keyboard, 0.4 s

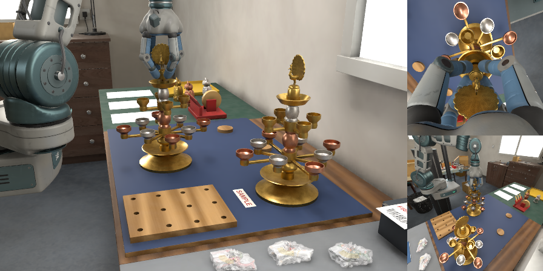R -109 183 1044, 0 100 0, -66 0 75, 22, tips 0 -19 158, 21 0 158, 0 22 158, -20 0 157. Base. Camera 460, 0 33 94, 100 0 0

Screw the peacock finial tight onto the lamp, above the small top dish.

> a1 e48 x15 index 0 0 -1 middle 1 0 0
